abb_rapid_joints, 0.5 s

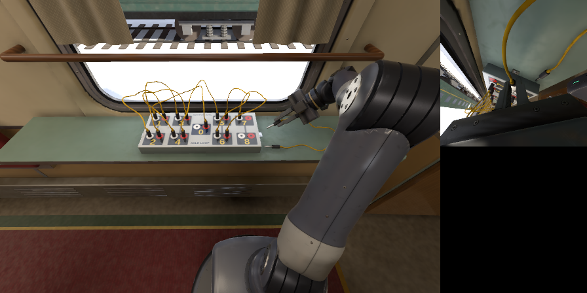R joints 26 33 74 38 88 20, 521 -68 75, 9 64 -76, -76 -45 -46, 13. Torso joints 299. Base. Head 0 50. Camera 18 153 521, 65 0 -76, 0 -100 0
MoveAbsJ [25.5,33.4,73.9,38.1,87.5,19.6], vmax, fine, tool0;
g_MoveTo 12.7;
Set_torso [299.2];
Set_base [0.0,0.0,0.0];
Set_head [0.0,49.6];

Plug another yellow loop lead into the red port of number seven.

MoveAbsJ [21.8,28.2,75.6,35.0,79.6,5.3], vmax, fine, tool0;
g_MoveTo 0.0;
Set_base [0.0,0.2,0.0];
